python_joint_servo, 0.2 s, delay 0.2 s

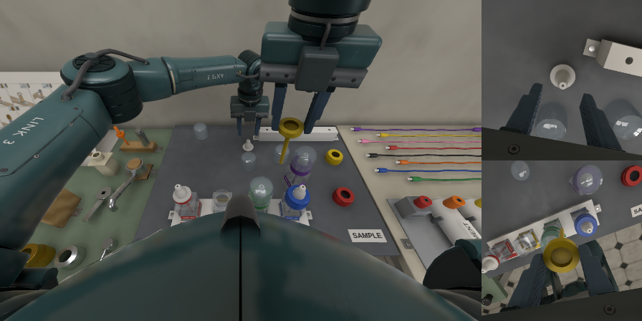R joints 123 32 -88 117 -57 94 -84, 316 -81 306, 0 -1 -100, -16 -99 1, 39. L joints 91 0 -101 58 -84 81 -123, 540 -26 84, 0 0 -100, 0 -100 0, 45. Torso joints 360. Base. Head 0 52. Camera 104 0 480, 62 0 -79, 0 -100 0
right.servo_j([2.140, 0.556, -1.544, 2.038, -0.994, 1.647, -1.472])
right.gripper.move(0.039)
left.servo_j([1.583, 0.006, -1.755, 1.006, -1.465, 1.421, -2.153])
left.gripper.move(0.045)
torso.move(0.360)
base.move(0.000, 0.000, 0.000)
head.move(-0.001, 0.906)

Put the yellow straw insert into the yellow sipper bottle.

right.servo_j([2.121, 0.257, -1.538, 1.965, -1.016, 1.532, -1.366])
right.gripper.move(0.031)
left.servo_j([1.583, 0.006, -1.755, 1.009, -1.466, 1.420, -2.152])
head.move(-0.003, 0.905)
